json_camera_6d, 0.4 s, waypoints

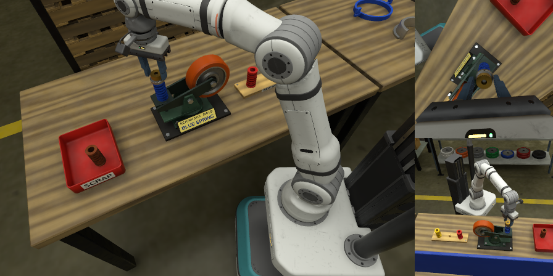R -155 -194 770, 6 56 82, -93 -26 25, 44. Base. Camera 741, -6 -57 -82
{"arm": {"position": [-0.155, -0.194, 0.770], "rotation": [-0.352, 0.785, -0.510, -0.934, -0.257, 0.248], "gripper": 0.044}, "base": [0.000, 0.000, 0.000]}

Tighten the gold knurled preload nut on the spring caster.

{"arm": {"position": [-0.154, -0.194, 0.771], "rotation": [0.590, 0.645, -0.485, -0.805, 0.513, -0.297], "gripper": 0.044}, "base": [0.000, 0.000, 0.000]}
